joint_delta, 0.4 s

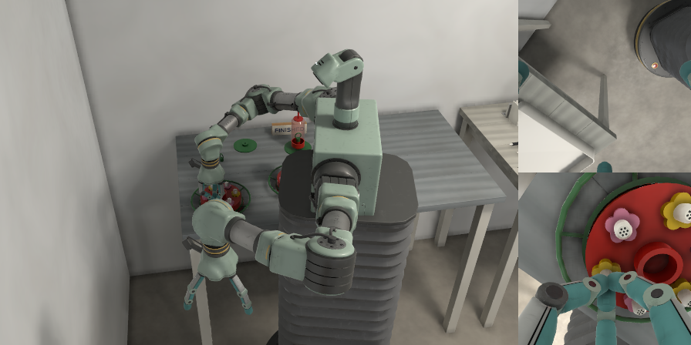R joints 64 44 -83 107 -143 102 2, 447 -211 69, 1 0 -100, -87 -49 -1, 0, tips 0 -3 145, 6 7 148, -8 7 148. L joints 4 110 0 128 -101 98 -84, 301 423 317, 0 0 -100, 0 -100 0, 142, tips 0 82 147, 71 -41 147, -71 -41 147. Torso joints 485. Base. Camera 95 1287 1352, 10 -79 -61, -99 -11 -2

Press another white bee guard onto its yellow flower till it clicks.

R527519503486526509462502t500509495i483487489m516488490 L517498487504498504498500 B500500500
